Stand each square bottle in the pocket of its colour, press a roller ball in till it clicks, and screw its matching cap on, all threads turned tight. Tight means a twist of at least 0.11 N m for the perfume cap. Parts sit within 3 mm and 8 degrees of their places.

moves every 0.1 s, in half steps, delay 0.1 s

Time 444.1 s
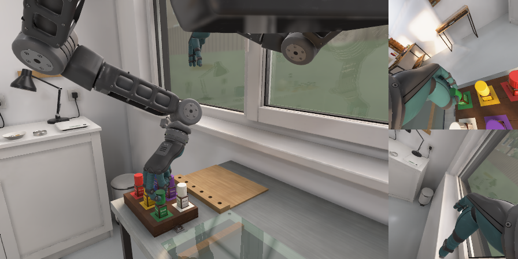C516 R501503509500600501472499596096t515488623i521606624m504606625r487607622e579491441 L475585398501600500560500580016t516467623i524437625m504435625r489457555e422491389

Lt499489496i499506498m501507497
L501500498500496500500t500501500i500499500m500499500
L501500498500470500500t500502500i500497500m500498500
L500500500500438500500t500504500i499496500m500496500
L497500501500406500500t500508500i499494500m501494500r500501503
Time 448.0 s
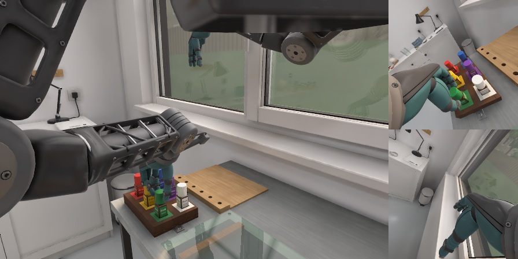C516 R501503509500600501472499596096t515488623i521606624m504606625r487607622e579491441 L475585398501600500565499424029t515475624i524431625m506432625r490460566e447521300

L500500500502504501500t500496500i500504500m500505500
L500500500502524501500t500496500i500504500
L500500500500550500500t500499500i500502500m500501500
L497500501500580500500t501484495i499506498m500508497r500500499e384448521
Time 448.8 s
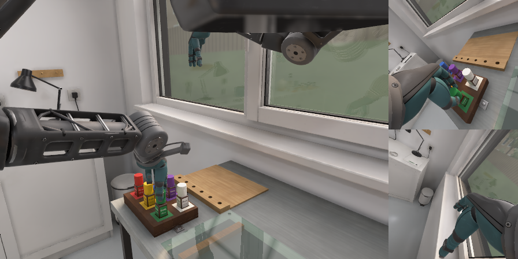C516 R500503509500600501472499596096t515488623i521606624m504606625r487607622e580491441 L476585398500600500498500400017t516468623i524436625m506437625r490460563e420507307

L496498500498586499500
L498500499500576500500t503464481i497521492m502519490r500500497
L500500500501572498500t502469485m505511495r500499497
L497500501499568497500t501473488i496518494m505510496
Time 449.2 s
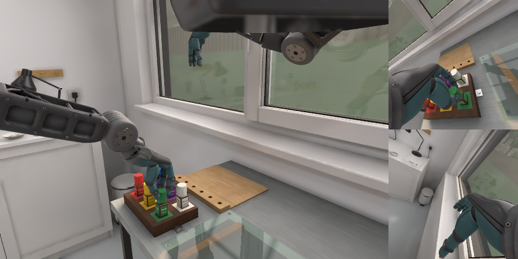C516 R501503509500600501472499596096t515488623i521606624m504606625r487607622e580491441 L475585398499600500439500421012t516465623i525434625m501442623r490460560e403494323

L498500499498566499500t497480492i496516495m502506498r500499497
L501500498498568499500t495488496i496512496m502503499e485476570
L503500497498572499500t493495498i496509497m502500500r500499498
L503500499498576499500t493496499i497507498m502498501
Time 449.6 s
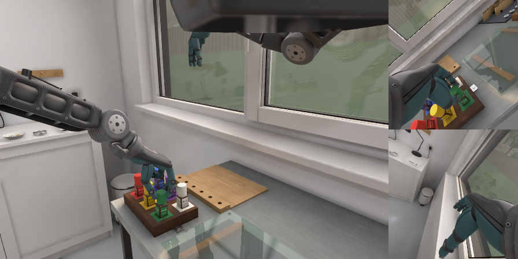C516 R501503509500600501472499596096t515488623i521606624m504606625r487607622e579491441 L474585398500600501409500458015t519466623i526433626m505441624r490459557e398487337

L503500497496586498500t495493498i497511497m502500500r500498499
L503498499498602499500t500485495i498512496m500504498r500499500
L502498501498612499500t504474490i498515495m500510496
L501500503500616500500t505470487i498517494m499512495e535524590
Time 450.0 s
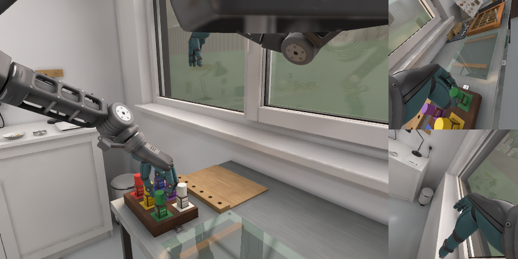C516 R500503509500600501472499596096t515488623i521606624m504606625r487607622e579491441 L475585398500600501404500528017t512469624i523436625m506439624r490457556e402491353

L501500503500616500500t507464482i497520492m499515493
L499500502500616500500t507463481i497522491m499516492
L500500500499616502500t507465482i497522491e547512586
L501500503501616503500t507468485i497521492m500514493
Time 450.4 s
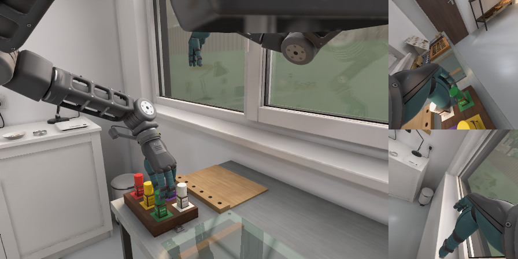C516 R501503509500600501472499596096t515488623i521606624m504606625r487607622e579491441 L475585398501600500455500589014t512466623i524435625m505439624r490457556e411495371

L501500503501614503500t507472488i496517494m500512494e548498576
L501502503500614500500t506477491i497514495m500510496e547488573
L499500502500602500500t505482493i498512496m500507497
L499500502500578500500t504487496i498510497m501504498
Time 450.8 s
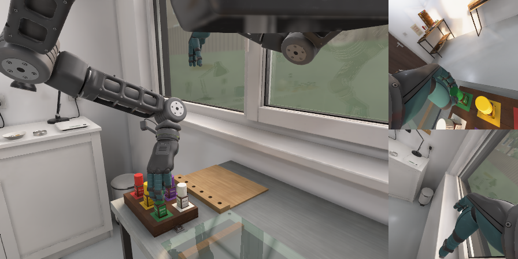C516 R501503509500600501472499596096t515488623i521606624m504606625r487607622e579491441 L475585398501600500524500597015t513467623i524435625m506439624r490457556e418494382

L500500500502548501500t503492498i498508498m501502500
Lt502490497i498512496m501502499
Lt501484495i498513496m500504499
L500500500500500500500t501480493i498515495m500506497
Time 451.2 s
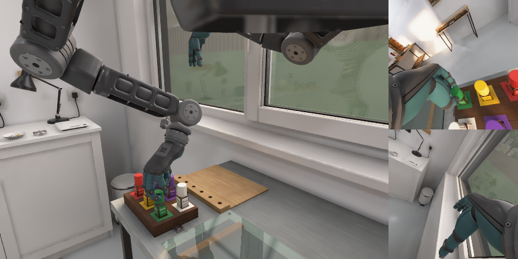C516 R501503509500600501472499596096t515488623i521606624m504606625r487607622e579491441 L475585399501600500560499580017t516468624i523434625m506439624r490457556e422493387

Lt503473489i498518494m499509496
Lt503472488i497519493m499510495
Lt504471488i497520493m499512495
Lt502485495i498510497m500506498
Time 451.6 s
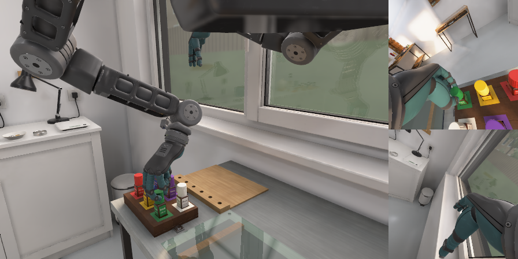C516 R501503509500600501472499596096t515488623i521606624m504606625r487607622e579491441 L475585399501600500560499580015t514467623i523435625m506439624r490457556e422493387

Lt501501500i501500500m501500500
L502498501499484502500t501502500i501498500m501497500
L500498500499454502500t500504500i500496500m501495500
L498500499500420500500t500506500i500494500m500491500r500501502
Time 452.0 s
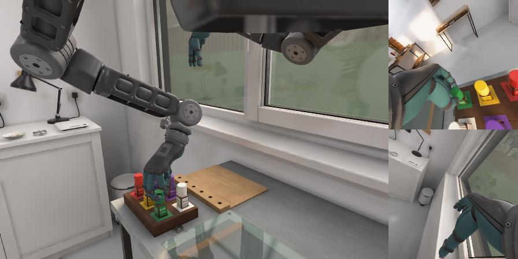C516 R501503509500600501472499596096t515488623i521606624m504606625r487607622e579491441 L475585399500600500557500582019t515470624i524433625m506439624r490457556e422493387

L497500501500394500500t500507500i500494500r500502506e459502449
L498500499500382500500t501505501i500499500m500495501r500503507
L498500499500378500500r500502506
L497500497501376498500r500501504
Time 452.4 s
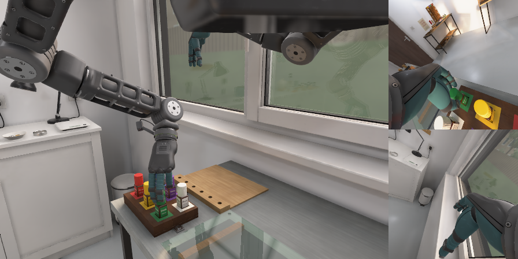C516 R501503509500600501472499596096t515488623i521606624m504606625r487607622e580491441 L475585399500600500482500598033t515477624i524428625m506430625r490460562e412494374

L496500498501376498500r500500503e446484409
L498500499501376498500
L500500500500376500500
L502500496500384500500
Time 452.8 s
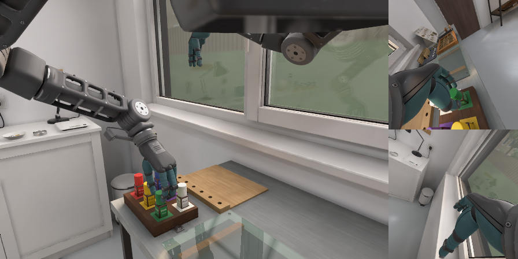C516 R500503509500600501472499596096t515488623i521606624m504606625r487607622e579491441 L475585399500600500412500548033t515477625i524429625m507430625r490460566e402490355

L502500496503398499500
L501500498503408499500
L501500498503418499500e492490440
L503500499501428498500e502506435
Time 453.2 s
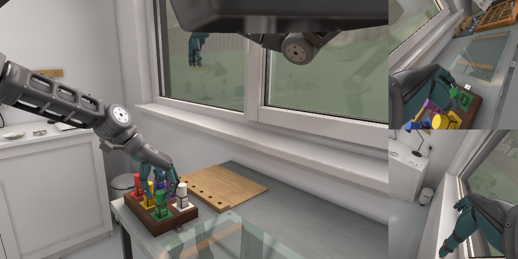C516 R501503509500600501472499596096t515488623i521606624m504606625r487607622e579491441 L474585398500600500402500478033t515477625i524429625m507430625r490460566e398487341

L503500497501434498500e511518431
L503500497500434500500
L503500497500432500500
L502500501500430500500
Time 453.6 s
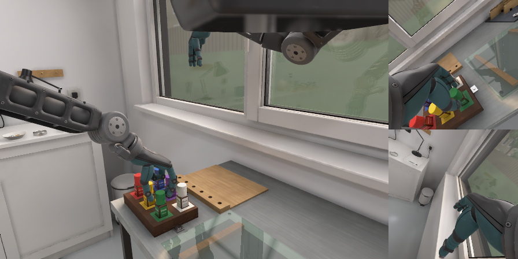C516 R501503509500600501472499596096t515488623i521606624m504606625r487607622e580491441 L475585398501600500420500440033t515477625i524429625m507430625r490460566e400490331

L502500501500428500500
L503500499502418501500e565560411
L503502499501404503500
L501502498499390502500
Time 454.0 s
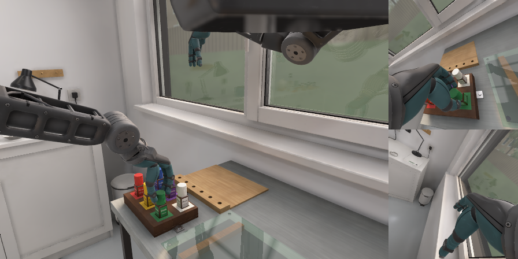C516 R500503509500600501472499596096t515488623i521606624m504606625r487607622e580491441 L475585398501600500460501408033t515477625i524429625m507430625r490460566e408498316

L500500500499380502500
L500502500499384502500
L503502499499402502500e651564470
L504500500499432502500
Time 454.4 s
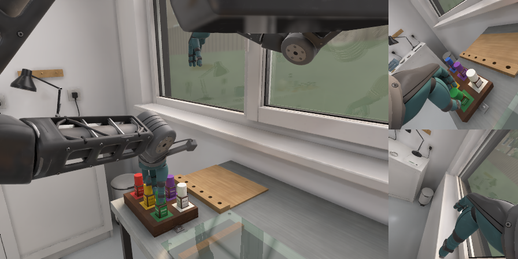C516 R501503509500600500472500596096t515488623i521606624m504606625r487607622e579491441 L475585398501600500546499411033t515477625i524429625m507430625r490460566e445518297

L501500503501466503500
hold
hold
L502500501498500499500
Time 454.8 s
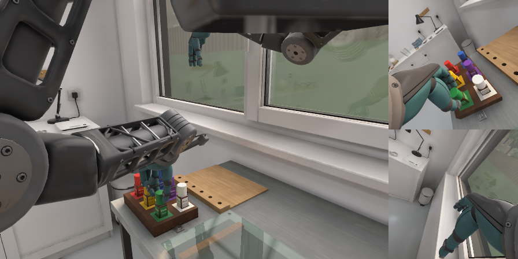C516 R501503509500600501472499596096t515488623i521606624m504606625r487607622e579491441 L475585398500600500564500423033t515477625i524429625m507430625r490460566e451521297

hold
L502500501500500500500
hold
hold
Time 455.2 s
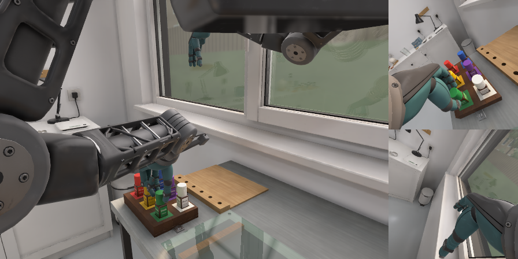C516 R501503509500600501472499596096t515488623i521606624m504606625r487607622e579491441 L475585398500600500564500423033t515477625i524429625m507430625r490460566e452521297

L502500501t500494500i500504500m500505500
L501498503
Li500504500m500505500
L501500503502502501500t500495500i500504500m500505500
